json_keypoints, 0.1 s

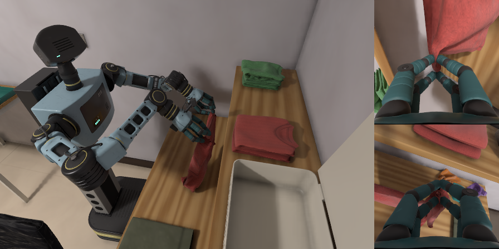R 606 -110 364, 79 -6 -61, 12 -96 26, 0, tips 18 1 130, 19 10 131, -19 13 130, -19 -2 130. L 614 124 299, 77 -6 -64, -64 7 -77, 0, tips 18 6 132, 19 -10 133, -19 -7 132, -19 4 133. Base. Camera 658 -659 921, -15 72 -67, 99 16 -5
{"right": {"points": [511.3, -102.4, 436.4, 605.3, -100.6, 361.1, 607.6, -119.8, 366.2], "thumb": [18.3, 1.2, 130.2], "index": [18.6, 10.4, 131.0], "middle": [-18.6, 13.0, 130.0], "ring": [-18.6, -2.5, 130.1]}, "left": {"points": [522.2, 131.6, 375.8, 607.9, 125.1, 291.5, 620.6, 123.7, 306.8], "thumb": [18.3, 6.3, 131.8], "index": [18.6, -9.8, 132.6], "middle": [-18.6, -6.5, 132.4], "ring": [-18.6, 3.7, 132.7]}, "base": [0.0, 0.0, 0.000]}

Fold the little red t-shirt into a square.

{"right": {"points": [510.0, -98.6, 466.0, 608.3, -97.2, 396.5, 610.7, -116.6, 402.5], "thumb": [18.3, 25.3, 112.8], "index": [18.6, -27.1, 104.1], "middle": [-18.6, -22.4, 106.2], "ring": [-18.6, 31.0, 102.4]}, "left": {"points": [522.3, 135.5, 402.9, 612.8, 127.8, 323.8, 624.5, 126.7, 340.0], "thumb": [19.0, -8.6, 124.8], "index": [18.6, 13.3, 120.6], "middle": [-18.6, 15.5, 120.4], "ring": [-18.6, -19.3, 119.6]}, "base": [0.0, 0.1, 0.000]}
